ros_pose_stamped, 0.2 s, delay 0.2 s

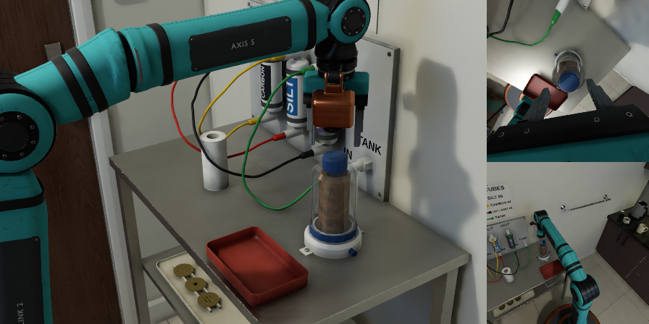R 673 79 227, 0 0 -100, 86 -51 0, 70. Camera 182 -844 719, 29 84 -46, 94 -34 -4
pose: {position: {x: 0.6727, y: 0.0790, z: 0.2272}, orientation: {x: 0.868, y: 0.496, z: -0.001, w: 0.001}}
gripper: {position: 0.0697}

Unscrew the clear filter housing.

pose: {position: {x: 0.6721, y: 0.0756, z: 0.1878}, orientation: {x: 0.966, y: 0.259, z: -0.001, w: 0.001}}
gripper: {position: 0.0657}
